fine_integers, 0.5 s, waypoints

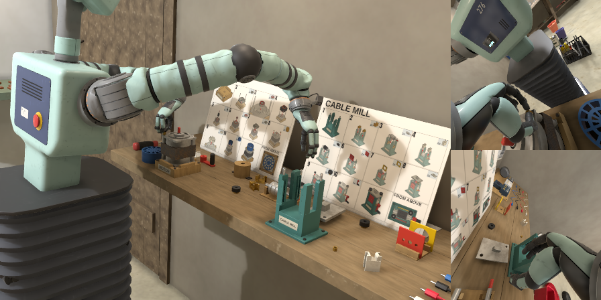R 544 -437 177, 0 0 -100, -46 -89 0, 42, tips 13 12 104, 17 66 105, 3 66 105. L 386 43 127, 0 -1 -100, 92 40 0, 1, tips 16 -28 90, 17 -46 91, 6 -37 53. Base. Camera -532 -1280 612, 64 70 -32, 75 -66 6
54366,-43676,17693,-30510,7421,-70,4152,1260,1202,10425,1742,6643,10534,321,6585,10530,38578,4250,12657,17234,26222,-88,129,1554,-2789,8972,1714,-4621,9123,572,-3734,5326,0,0,0

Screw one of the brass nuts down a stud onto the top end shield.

54408,-43713,17663,-30501,7421,-59,4120,1250,1209,10423,1738,6625,10532,318,6652,10544,38435,4312,12596,28765,12589,36,0,1636,-3686,8571,1752,-3761,8630,573,-3741,5333,-5,-5,-1
